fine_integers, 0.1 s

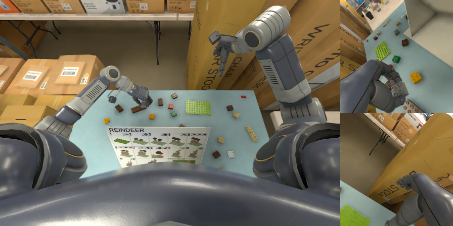R 502 -207 1118, 0 0 -100, 100 0 0, 96, tips 15 -12 123, 21 106 124, 4 106 125, -13 107 122, -28 104 102. L 427 150 884, -1 0 -100, 14 99 0, 25, tips 15 -25 124, 24 -65 125, 7 -66 125, -10 -42 56, -22 -42 51. Base. Head 0 66. Camera 93 0 1509, 40 0 -91, 0 -100 0
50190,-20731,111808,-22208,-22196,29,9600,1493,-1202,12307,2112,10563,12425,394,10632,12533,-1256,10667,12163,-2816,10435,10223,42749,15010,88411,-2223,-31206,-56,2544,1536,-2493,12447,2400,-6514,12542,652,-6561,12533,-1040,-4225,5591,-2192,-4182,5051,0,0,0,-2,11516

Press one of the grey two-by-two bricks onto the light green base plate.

50178,-20734,111786,-22208,-22200,11,9600,1492,-1200,12307,2113,10562,12425,393,10631,12533,-1256,10666,12164,-2816,10434,10224,44725,10109,88543,-1999,-31299,55,1064,1841,-5777,11236,2143,-4752,11950,551,-4884,11836,-1062,-4248,5567,-2137,-4138,5132,5,0,1,-4,11512
